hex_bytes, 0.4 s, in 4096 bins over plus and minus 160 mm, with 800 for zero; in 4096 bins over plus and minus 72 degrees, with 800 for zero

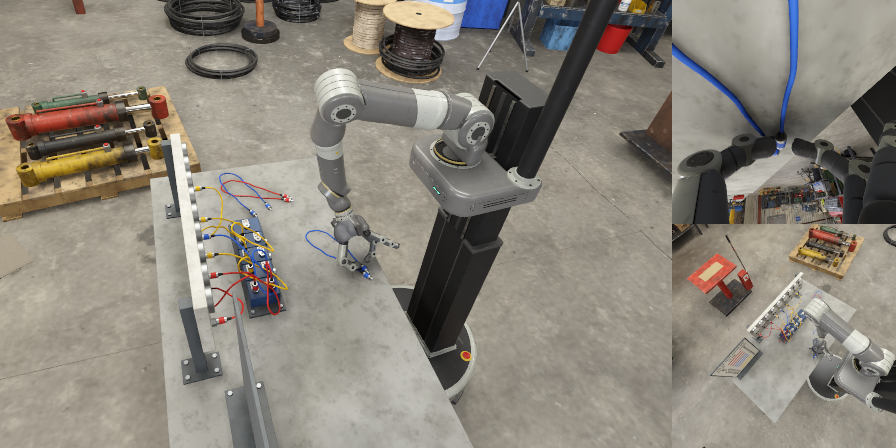R 177 1131 999, 41 84 -36, 80 -14 58, 18, tips 0 -21 158, 30 124 157, 0 19 160, -30 123 159. Base. Camera 1989, 5 69 72, 100 -8 0

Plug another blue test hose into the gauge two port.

8477EF87A7F67FE803ED58008278008008008008007CA802800800800800800800
